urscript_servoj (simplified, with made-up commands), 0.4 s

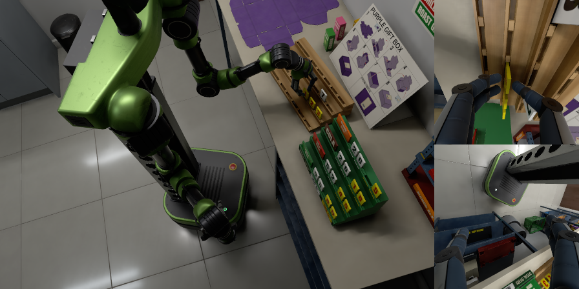R joints 42 -12 135 4 -110 -162, 279 -346 925, -17 46 -87, -52 71 48, 126, tips 0 -75 146, 12 74 147, -12 74 147. L joints 7 -1 125 -8 -77 -149, 522 257 947, 21 -19 -96, 83 55 8, 17, tips 0 18 145, 12 -17 146, -12 -17 147. Torso joints 634. Base. Camera 497 -622 2210, -22 41 -89, 97 19 -15
right: servoj([0.7308, -0.2118, 2.3501, 0.0640, -1.9176, -2.8247])
right: rq_move(0)
right: set_thumb([0.000, -0.075, 0.146])
right: set_index([0.012, 0.074, 0.147])
right: set_middle([-0.012, 0.074, 0.147])
left: servoj([0.1138, -0.0234, 2.1745, -0.1376, -1.3449, -2.5994])
left: rq_move(220)
left: set_thumb([0.000, 0.018, 0.145])
left: set_index([0.012, -0.017, 0.146])
left: set_middle([-0.012, -0.017, 0.147])
set_torso([0.634])
set_base([0.000, 0.000, 0.0000])

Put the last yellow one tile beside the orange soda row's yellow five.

right: servoj([0.7303, -0.2121, 2.3505, 0.0633, -1.9167, -2.8247])
left: servoj([0.1132, -0.0279, 2.1703, -0.1388, -1.3345, -2.5974])
left: rq_move(236)
left: set_thumb([0.000, 0.014, 0.145])
left: set_index([0.012, -0.013, 0.146])
left: set_middle([-0.012, -0.012, 0.147])
set_base([0.000, 0.000, -0.0004])
